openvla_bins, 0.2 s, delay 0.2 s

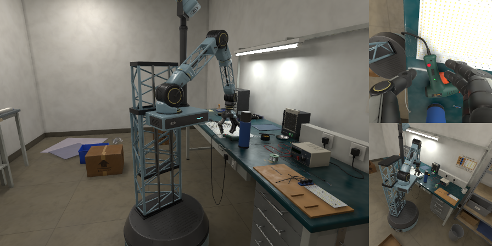R 349 66 1706, -5 98 20, 97 0 26, 66, tips 0 -46 176, 30 43 178, 0 44 178, -30 125 157. Base. Camera 548, 0 -97 -25

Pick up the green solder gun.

128 137 130 128 128 128 112 128 128 128 128 128 128 128 128 128 128 128 128 128 128 128
